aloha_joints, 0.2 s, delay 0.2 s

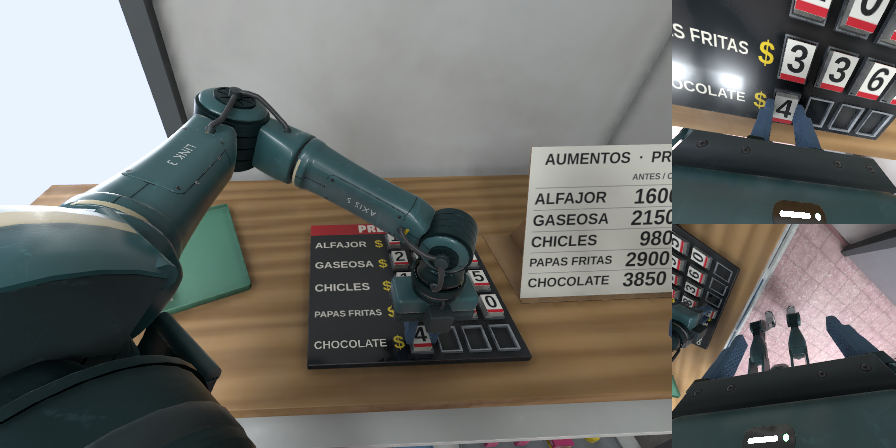R joints 112 39 -91 110 -69 96 -108, 396 -129 274, 0 0 -100, 0 -100 0, 110. L joints 89 38 -109 111 -98 72 117, 402 134 35, 1 -1 -100, 67 -74 1, 27. Torso joints 422. Base. Head 40 40. Camera 93 54 510, 59 49 -64, 64 -77 0
[1.557, 0.664, -1.902, 1.942, -1.716, 1.249, 2.042, 0.24, 1.960, 0.672, -1.594, 1.912, -1.209, 1.673, -1.884, 1.00, 0.422, 0.000, 0.000, 0.000, 0.699, 0.700]

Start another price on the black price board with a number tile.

[1.554, 0.662, -1.904, 1.942, -1.722, 1.247, 2.053, 0.38, 1.960, 0.671, -1.593, 1.910, -1.208, 1.674, -1.885, 1.00, 0.422, 0.000, 0.000, 0.000, 0.699, 0.700]
